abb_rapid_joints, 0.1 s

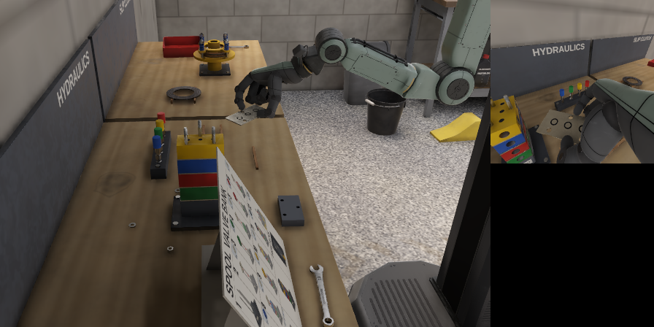R joints -1 1 114 -11 -65 61, 645 8 227, 45 36 -82, 67 -75 4, 29, tips 22 23 133, 21 89 134, 8 54 75, -14 52 67. Torso joints 785. Base. Camera 750 1138 733, -7 -86 -50, -100 8 1
MoveAbsJ [-0.9,0.7,113.6,-11.0,-64.5,60.8], vmax, fine, tool0;
g_MoveTo 29.0;
Set_thumb [22.1,23.2,133.1];
Set_index [21.3,89.1,134.5];
Set_middle [7.9,53.7,75.4];
Set_ring [-13.6,52.0,67.1];
Set_torso [785.2];
Set_base [0.0,0.0,0.0];

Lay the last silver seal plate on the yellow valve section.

MoveAbsJ [-10.1,7.0,110.5,-24.7,-72.6,77.3], vmax, fine, tool0;
g_MoveTo 13.9;
Set_thumb [23.2,48.0,124.6];
Set_index [26.0,65.8,125.2];
Set_middle [7.9,53.7,75.3];
Set_ring [-13.6,52.1,67.0];
